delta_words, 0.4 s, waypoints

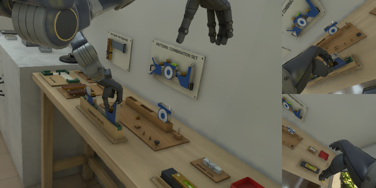R 151 92 679, 0 100 0, 83 0 56, 96, tips 15 -12 123, 21 106 124, 4 106 125, -13 107 122, -28 104 102. L -64 434 997, 0 100 0, -78 0 -63, 10, tips 15 -34 124, 24 -59 125, 6 -59 125, -9 -40 59, -21 -40 54. Base. Camera 534, 4 34 94, 99 -12 0

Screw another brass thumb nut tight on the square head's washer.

R right 0 tipaway 0 L left 1 away 1 cw 44 close 10t500490497i498506498m500503499r499499497l500499497 B500500500
